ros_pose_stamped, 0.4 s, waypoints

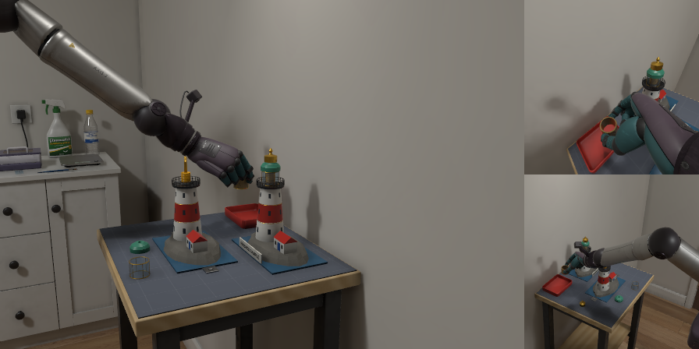R 752 135 112, 53 42 -73, 63 -78 0, 17, tips 15 25 124, 15 69 125, 6 44 65, -10 42 58, -22 41 52. Base. Camera 469 -854 346, 31 92 -22, 95 -32 1
pose: {position: {x: 0.7516, y: 0.1354, z: 0.1115}, orientation: {x: -0.878, y: -0.309, z: -0.344, w: 0.121}}
gripper: {position: 0.0170}
thumb: {thumb_x: 0.0152, thumb_y: 0.0246, thumb_z: 0.1241}
index: {index_x: 0.0152, index_y: 0.0689, index_z: 0.1253}
middle: {middle_x: 0.0063, middle_y: 0.0444, middle_z: 0.0646}
ring: {ring_x: -0.0105, ring_y: 0.0419, ring_z: 0.0575}
little: {little_x: -0.0216, little_y: 0.0411, little_z: 0.0524}
base: {forward: 0.0000, left: 0.0000, turn_left: 0.000}

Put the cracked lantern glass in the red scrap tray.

pose: {position: {x: 0.7852, y: 0.1591, z: 0.0669}, orientation: {x: -0.878, y: -0.309, z: -0.345, w: 0.120}}
gripper: {position: 0.0017}
thumb: {thumb_x: 0.0151, thumb_y: 0.0312, thumb_z: 0.1231}
index: {index_x: 0.0159, index_y: 0.0631, index_z: 0.1236}
middle: {middle_x: 0.0063, middle_y: 0.0444, middle_z: 0.0645}
ring: {ring_x: -0.0107, ring_y: 0.0422, ring_z: 0.0572}
little: {little_x: -0.0207, little_y: 0.0402, little_z: 0.0532}
base: {forward: -0.0001, left: -0.0001, turn_left: 0.000}
